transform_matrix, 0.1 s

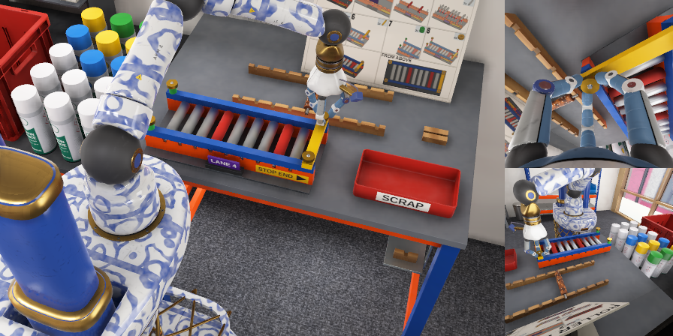R 494 -294 98, 0 0 -100, -55 84 0, 22, tips 0 -19 146, 20 8 146, -17 6 145. Base. Camera -529 -518 1077, 61 25 -75, 36 -93 -1
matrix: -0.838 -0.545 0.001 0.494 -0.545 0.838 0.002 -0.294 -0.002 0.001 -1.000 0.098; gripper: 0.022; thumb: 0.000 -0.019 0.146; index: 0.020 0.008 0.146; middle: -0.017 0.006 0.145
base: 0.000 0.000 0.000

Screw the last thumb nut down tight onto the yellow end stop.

matrix: -0.813 -0.582 -0.004 0.492 -0.583 0.813 0.003 -0.293 0.001 0.005 -1.000 0.098; gripper: 0.021; thumb: 0.000 -0.020 0.146; index: 0.020 0.007 0.146
